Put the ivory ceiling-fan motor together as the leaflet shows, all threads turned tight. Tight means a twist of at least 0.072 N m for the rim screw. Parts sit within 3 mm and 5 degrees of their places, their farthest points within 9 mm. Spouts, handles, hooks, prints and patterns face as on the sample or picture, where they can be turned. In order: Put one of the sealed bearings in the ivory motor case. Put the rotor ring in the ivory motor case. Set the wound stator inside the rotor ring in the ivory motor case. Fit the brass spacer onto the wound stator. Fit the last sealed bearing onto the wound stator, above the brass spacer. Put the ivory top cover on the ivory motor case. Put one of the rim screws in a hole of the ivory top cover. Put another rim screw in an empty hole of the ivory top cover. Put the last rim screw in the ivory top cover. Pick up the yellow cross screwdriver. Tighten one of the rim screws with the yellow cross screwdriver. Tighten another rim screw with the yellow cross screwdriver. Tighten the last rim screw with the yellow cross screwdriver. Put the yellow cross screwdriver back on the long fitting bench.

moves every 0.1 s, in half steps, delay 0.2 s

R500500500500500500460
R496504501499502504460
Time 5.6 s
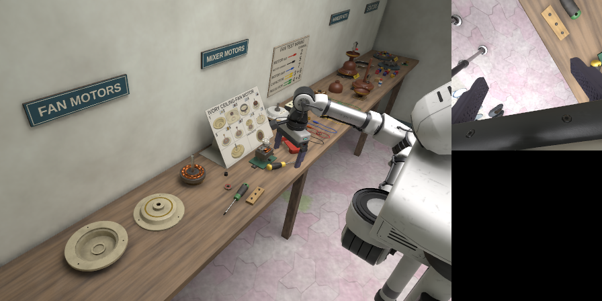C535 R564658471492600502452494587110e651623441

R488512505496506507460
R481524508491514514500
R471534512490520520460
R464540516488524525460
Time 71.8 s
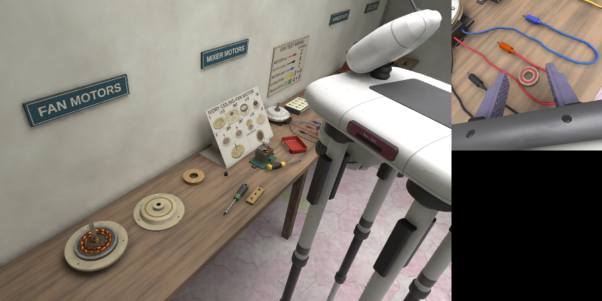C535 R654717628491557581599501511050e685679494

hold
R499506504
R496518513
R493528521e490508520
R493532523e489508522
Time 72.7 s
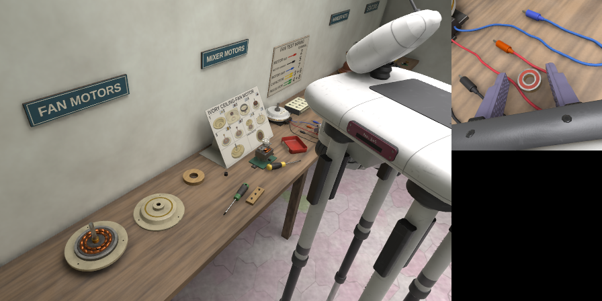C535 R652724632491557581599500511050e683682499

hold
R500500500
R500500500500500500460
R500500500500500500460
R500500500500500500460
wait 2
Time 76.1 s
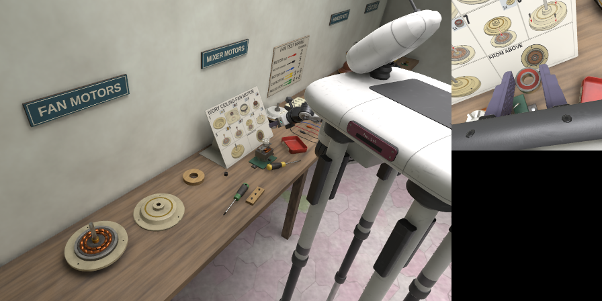C535 R566688581450566556575500567034e679662517

R402482433495478496500
R402484433497478497500
R404488432499480497500e429478570
R404490427498480499500
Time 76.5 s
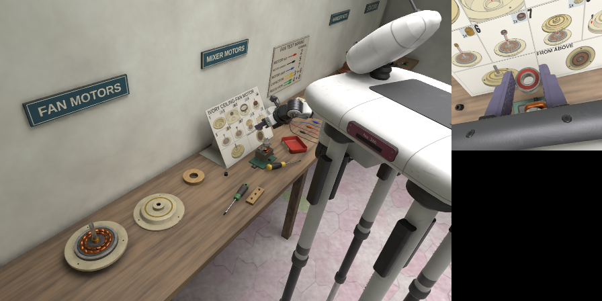C535 R546684568444569546564500577034e668658532

R407492424500482500500
R407494422500482500500
R409496423500484500500
R410498421499484502500
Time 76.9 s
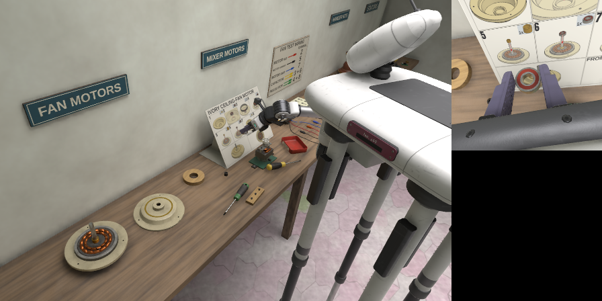C535 R527683553439569538553500585034e651655545

R412498420501484503500e392492543
R413500418501484503500e390490536
R415500418501484503500e386492529
R415500416501484504500e385498520
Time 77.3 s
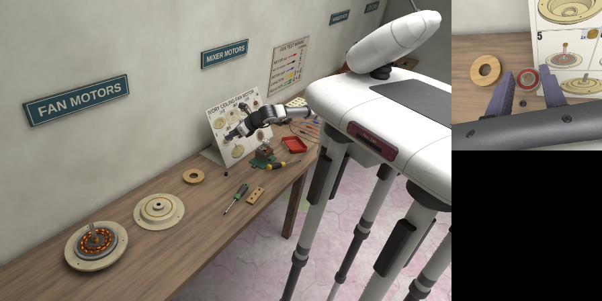C535 R509682537435569532544500590034e629654554

R419504413501484504500
R417500413501484504500
R419500411503484505500
R419500411503484505500
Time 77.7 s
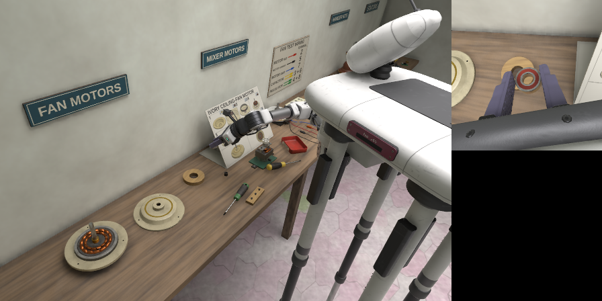C535 R492683520430567525533500594034e606654558

R422500410502484507500
R422498408500484506500e395502479
R422498408500484506500e396500471
R422498408502484507500e398496465
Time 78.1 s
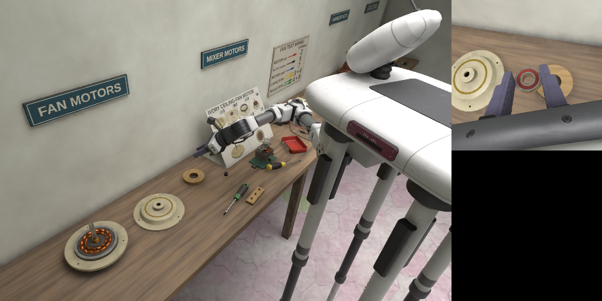C535 R475683502425564518523500597034e583655555

R422498408502484507500
R424496409500486506500
R424496409500486506500
R422498408500486506500
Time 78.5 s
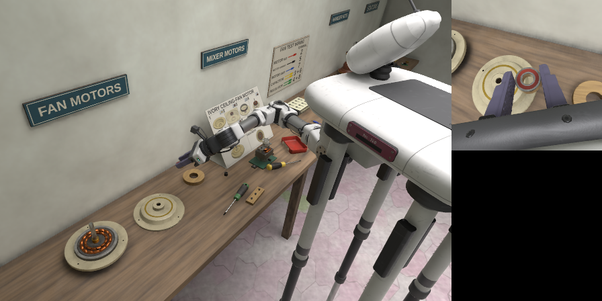C535 R459682483421561510513500599034e562655547

R422498410501486504500e420496443
R421496412499486504500e423494438
R421496412499486502500e425492432
R420498414499486502500e430496429
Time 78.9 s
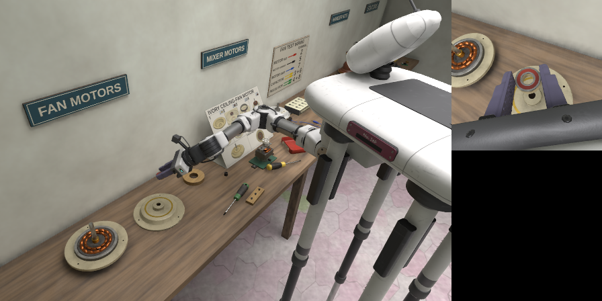C535 R443681465419558502503500600034e545654535

R418496415501486503500e435496427
R418496415499488502500e439498422
R419500413499488502500e439496414
R418502415499488502500e444492411
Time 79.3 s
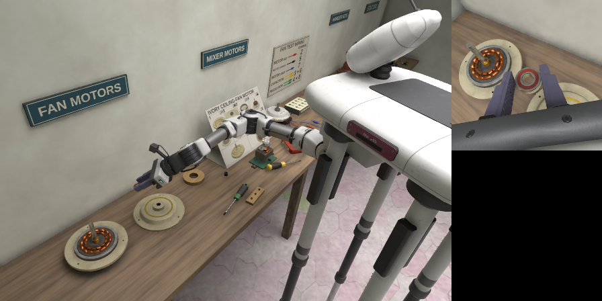C535 R427681447418558495494500600034e532654520

R417504417499488502500
R417508417499488502500
R422514421500490500500
R428520429500490500500
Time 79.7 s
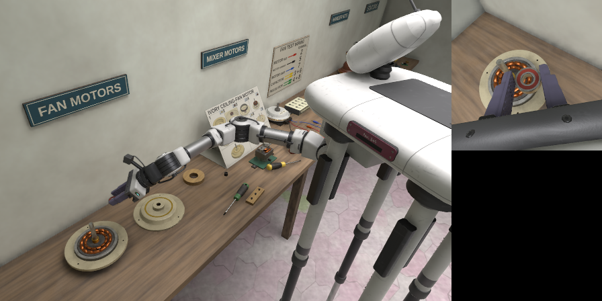C535 R410682430419557488486500599034e521653501

R447524449
R467524471499496502500
R487516489
R494506498
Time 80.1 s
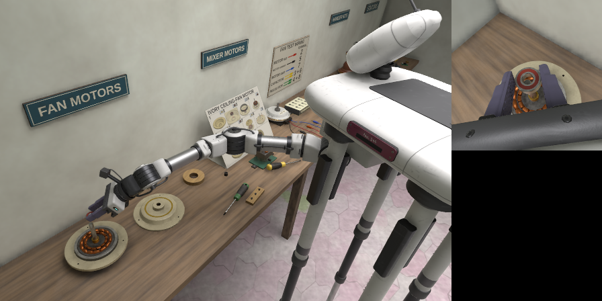C535 R399686418420557484481500598034e516654485

hold
hold
hold
R502508501501500498500
R503518499
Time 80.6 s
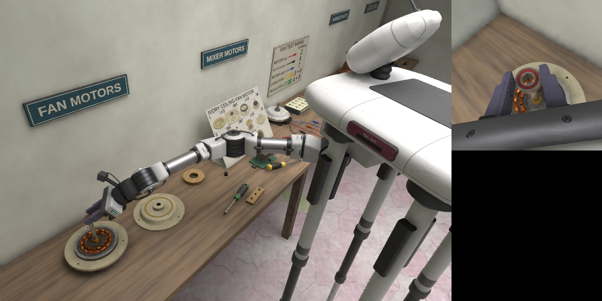C535 R398687418419557484481500598034e516655484

R503522497
R501520498
R500518500
R500520500
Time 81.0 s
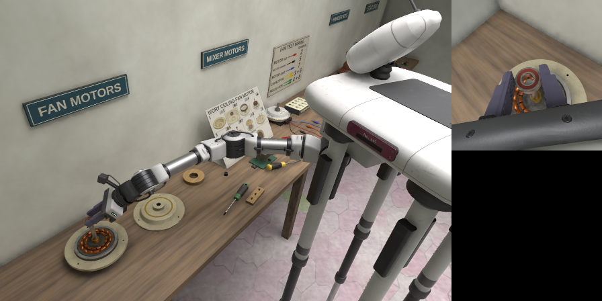C535 R399690418420558484481500598034e516656483

R500532500
R500544500
R500552500
R500550500
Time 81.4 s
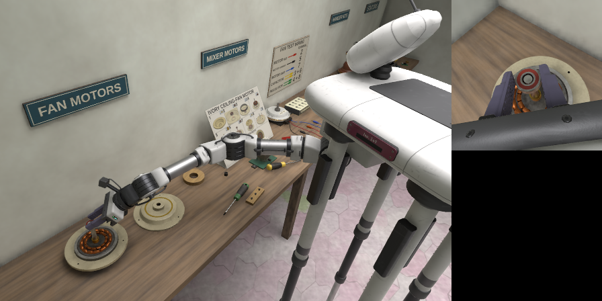C535 R399695418420557484481500598034e517660483

R500542500
R500532500
R500524500
R500522500
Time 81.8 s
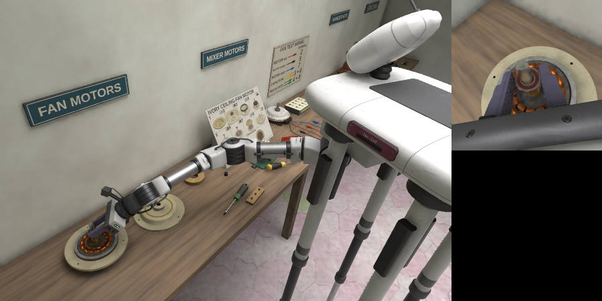C535 R399704418420558484481500598034e517664482

R500528500501500498500
R500536500502500494500
R500544500
R500546500501500492500
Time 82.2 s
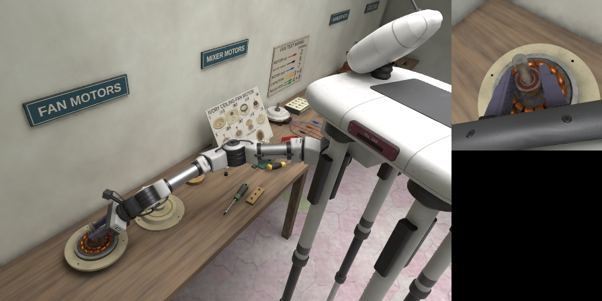C535 R399706418419556484480500598034e517665482

R500544500501500492500
R500544500501500490500
R500538500
hold
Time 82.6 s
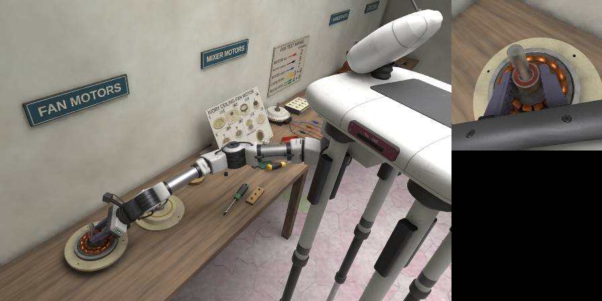C535 R399710418420558484480500598035e517667480

hold
hold
R502510501500502500500
R502502501499500504510
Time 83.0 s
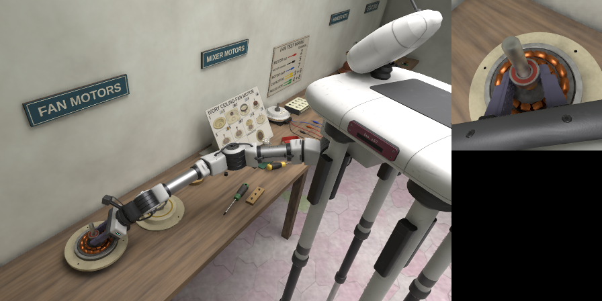C535 R399712418421559484480500598034e517667480

R502500501499500502504
R500496500500500500500
R500482500
R500464500
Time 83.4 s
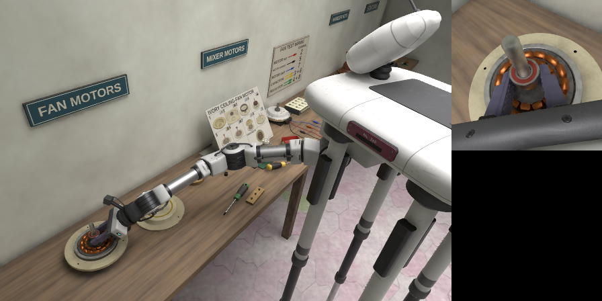C535 R399712418420558484481500598038e518667481

R500454500
R500456500500500500481e496470507
R500472500
hold
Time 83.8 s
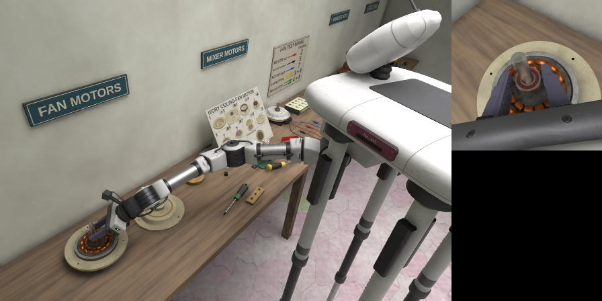C535 R399705418420558484481500598034e517664482

R500484500
R500488500
hold
R502514501
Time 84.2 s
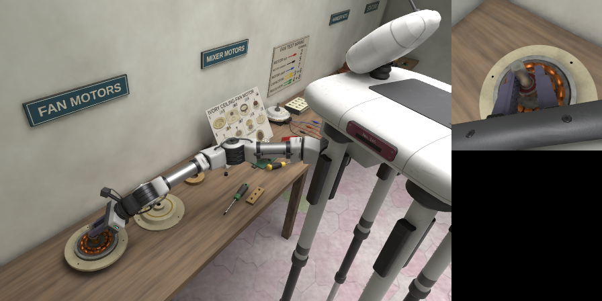C535 R399702418420558484481500598019e517662482

hold
hold
hold
R500506500
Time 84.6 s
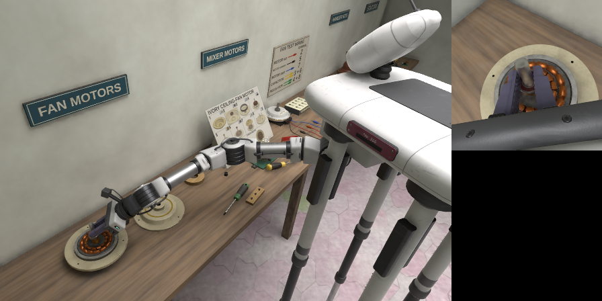C535 R399704418420558484481500598019e517662482

R500512500
R500516500
R500518500
hold
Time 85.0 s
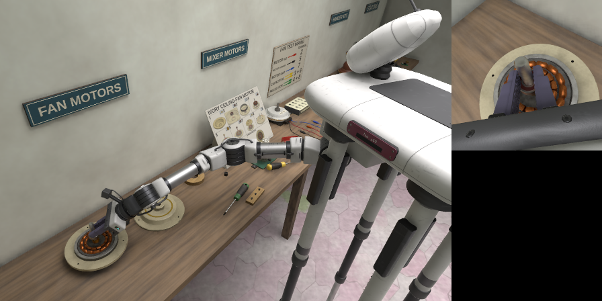C535 R399704418420557484481500598019e517663482

hold
R501524503
R501530503
R501536503
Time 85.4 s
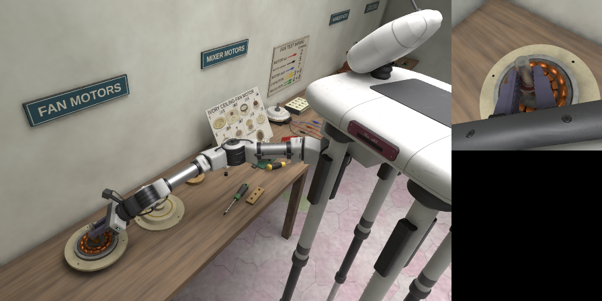C535 R399705417419556484480500598019e517664482

R500540500
hold
hold
hold
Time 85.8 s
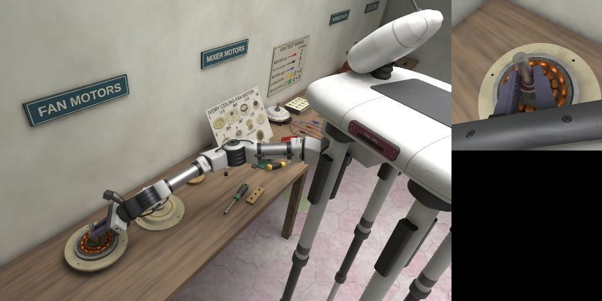C535 R399706417419556484480500598019e517665482

hold
R499534502
R499540502
R499544502
R499544502
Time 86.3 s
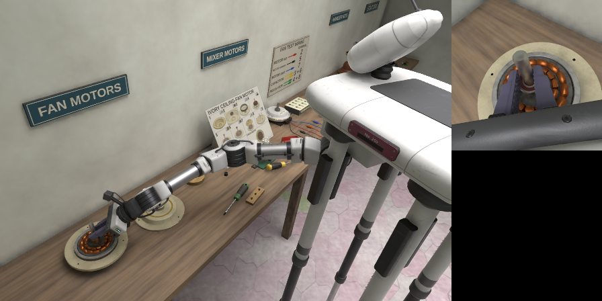C535 R399707417419556484480500598019e517665482

hold
hold
hold
R501530503
R501520503
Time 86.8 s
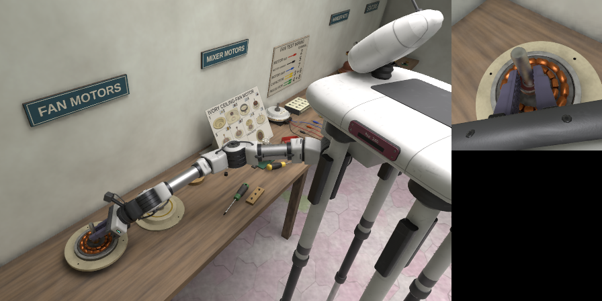C535 R399708417418555483480500598019e517666482

R499510502
R502500501
R511486504
R525472506
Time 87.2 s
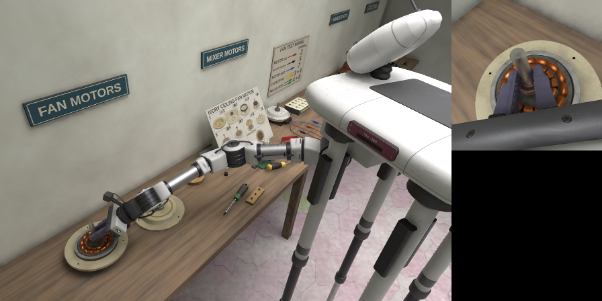C535 R399708418419557484481500598019e517665482

R545462510
R562462516500502500500
R571476540500512500500
R572496565501522498540e526502576
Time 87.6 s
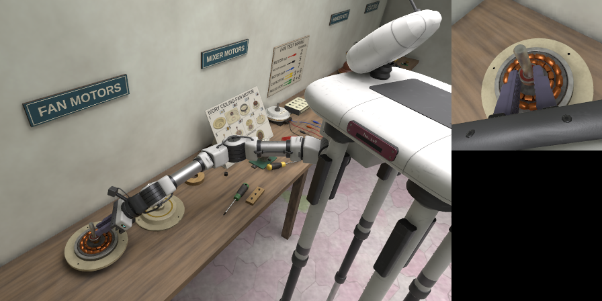C535 R407701419420557485481500598019e519663491

R572512584501530498540e529508572
R570516590501534498540
R571520592499536497540
R571520592499536496540
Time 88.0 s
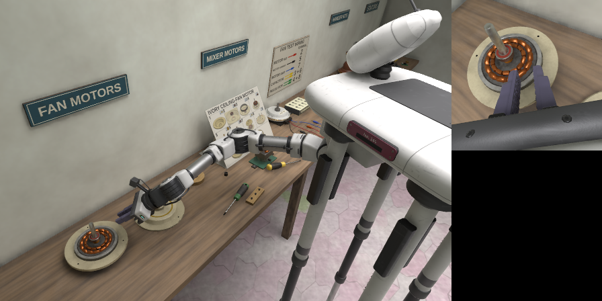C535 R422702434419558499499500600019e525665506

R573520593499534496540
R574520591501534496540e535514549
R571522586501534496532e530496545
R563522579499532496500e525480541
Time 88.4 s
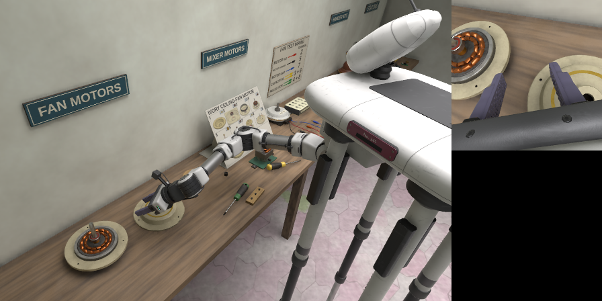C535 R436705452422560518522501597073e532669517

R550518562499524497500e519484531
R534516544501518498500
R518510523
hold
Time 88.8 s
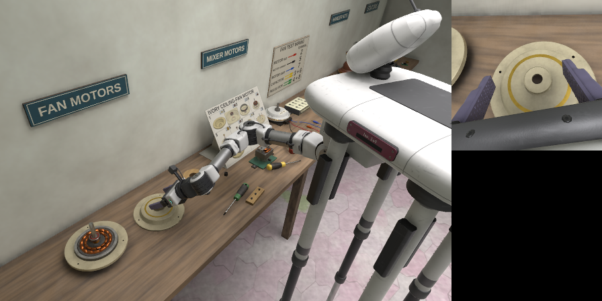C535 R447709465427561531539500592091e537667524

hold
hold
R494514500500500500474e493486496
R487524502e488476492
R482532503e488484490
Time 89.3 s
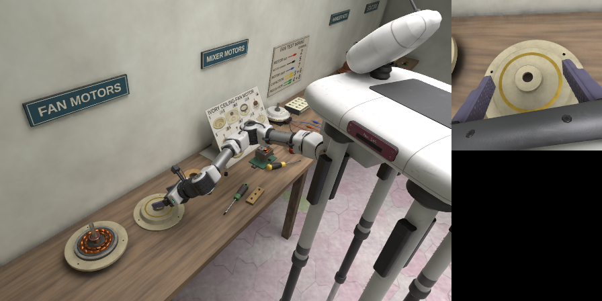C535 R447710466428561532540500592091e537666524

R485530501
R489528501498500499500
R493526502
R495522503
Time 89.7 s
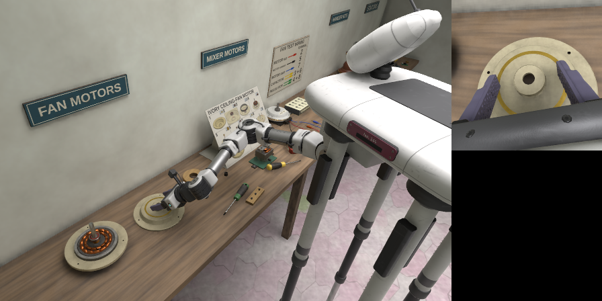C535 R444716466428562532540500591064e535665522

R496518501
R497510501
hold
hold
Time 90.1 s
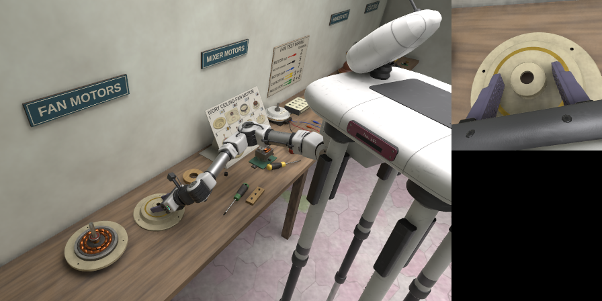C535 R443720467428562532540500591065e535667522

R500502500500500500460
R500502500500500500460
R500500500500500500460
hold
R500500500500500500460
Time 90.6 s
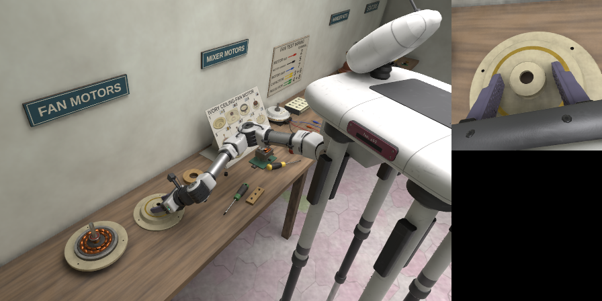C535 R443720467428562532540500591064e535667522

R500500500500500500460
R500500500500500500490
R500500500500500500490
R500500500500500500490
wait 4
R499482497
R494460494502498501500
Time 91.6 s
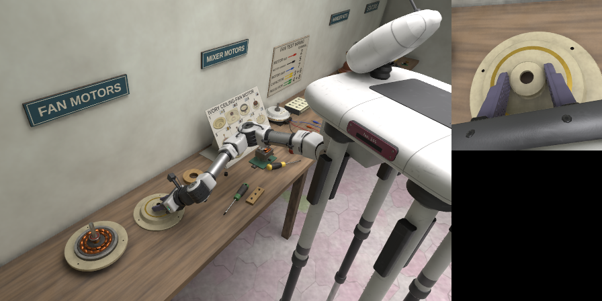C535 R443720467428562532540500591046e535667522

R484426484503494505500
R481402475502488507500
R474388469501484509500e490446499
R471388466503484509500e487442494
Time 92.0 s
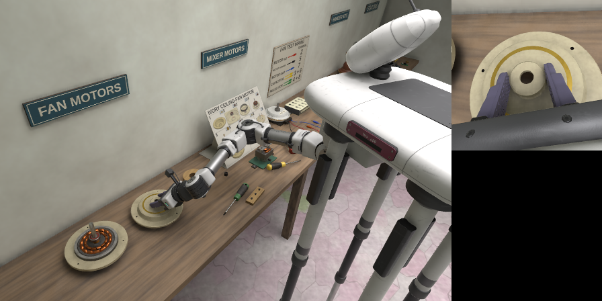C535 R441708464426561529537500593046e534662522

R465392459503482509500e485446487
R459398451503480509500e481450479
R451408442502478507500e476456469
R444424432501476504500
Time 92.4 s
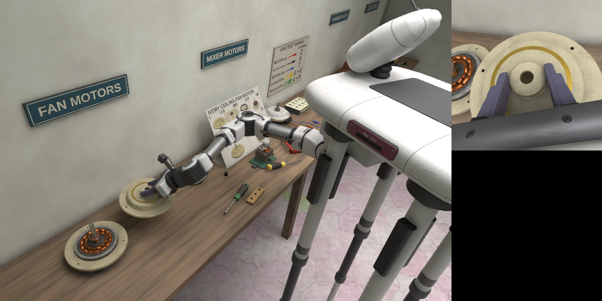C535 R434687456420556520524500597046e531651519

R434438424499476502500
R429464419501476498500
R424482415501478496500
R422500414499478496500
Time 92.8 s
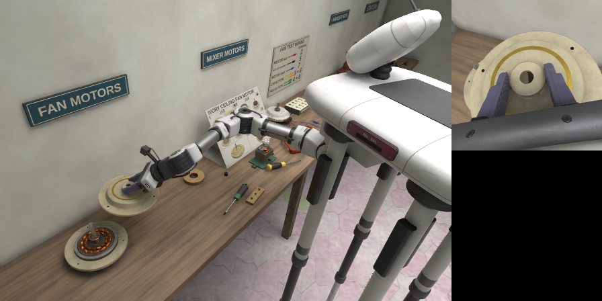C535 R421676441418556506508500600046e525646509

R424514415500478494500
R429524421500480494500
R442532433502484494500
R455538450501490496500
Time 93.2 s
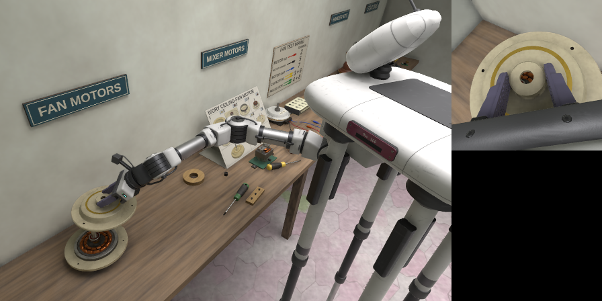C535 R405678425420560494493500600046e517647490

R477546474501494498500
R492550491
R502548501
R502540501
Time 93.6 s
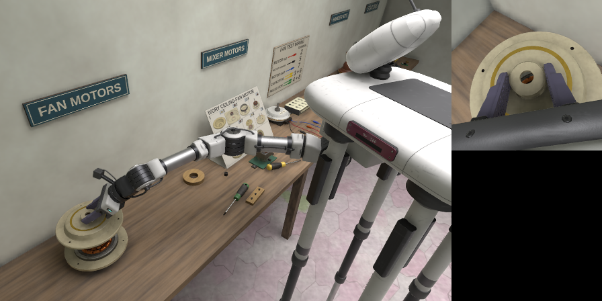C535 R399687418422562490487500599046e515651480

R503522499
hold
hold
R501494503
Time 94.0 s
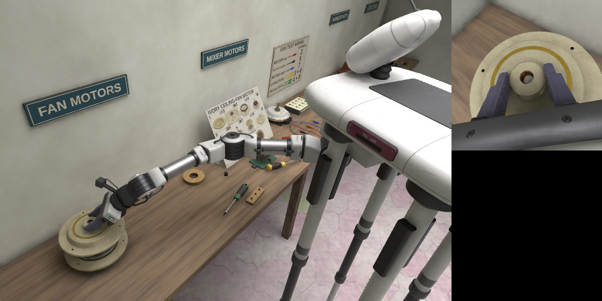C535 R399693418422562490487500599046e515654479

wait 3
R502494501499500502500
hold
R502494501
hold
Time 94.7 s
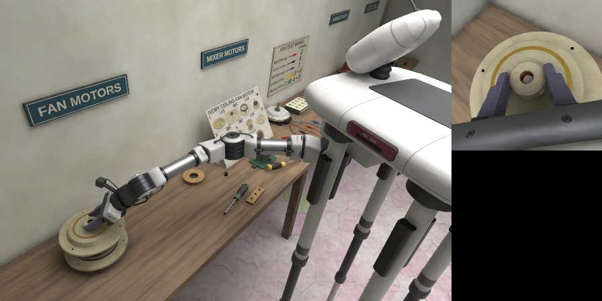C535 R399693418422562490487500599046e516654480

hold
R500500500
R501508498500500500500
R501516498
R503522499
R502532501
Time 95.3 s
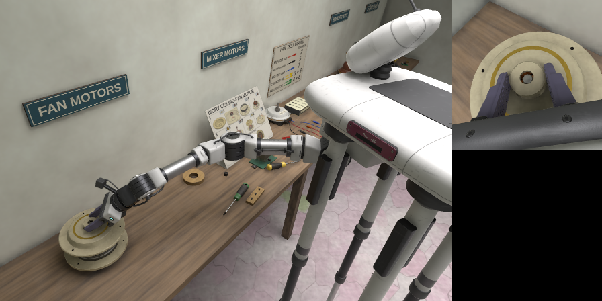C535 R399695418422562490487500599046e516655479

R502540501
R502538501
R503530499e499512496
R503522499e497506495
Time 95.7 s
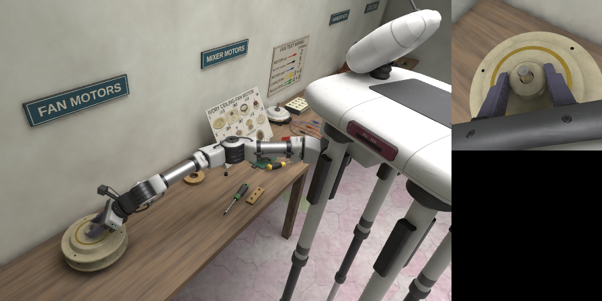C535 R399703418422562490488500599046e516659478

R503516499
R502512501
R502514501
R502520501499500497500
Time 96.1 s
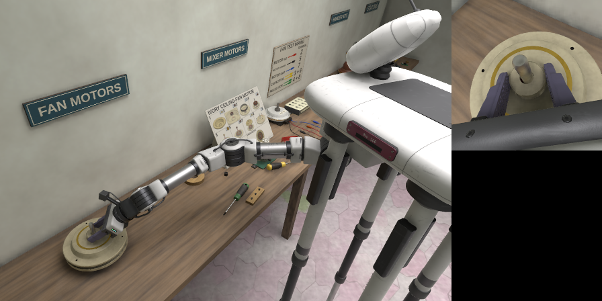C535 R399706418422562490487500599046e516660478

R501520498
R501518498501500498500
R503520499501500496500
R503530499
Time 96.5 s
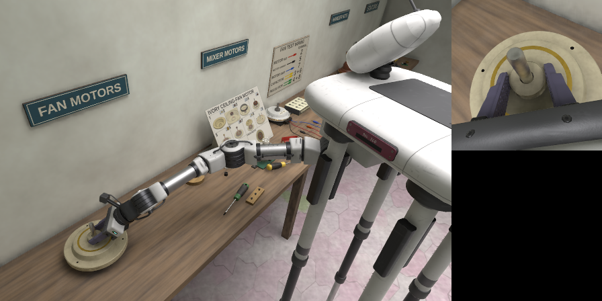C535 R399709418422562490488501599046e516662477

R503538499500500494500
R503544499501500492500
R503548499
R503550499501498490500
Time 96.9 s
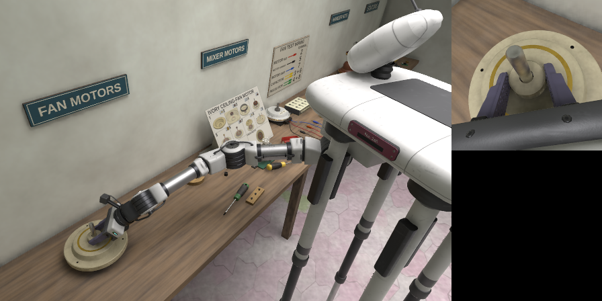C535 R399710418422562490488500599046e516663476

hold
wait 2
R503536499500498494500
R503524499499498496500
R503512499499498497500
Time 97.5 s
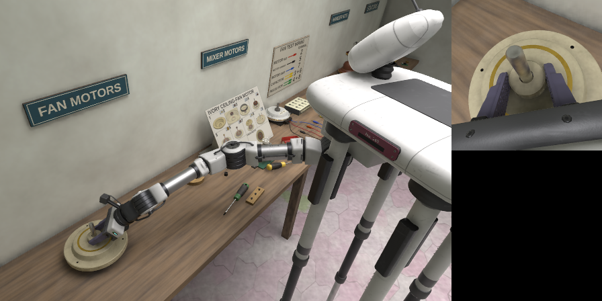C535 R399710418422562490488500599046e516663476

R501506498499498497512
R501502498
hold
R501502498500500500500
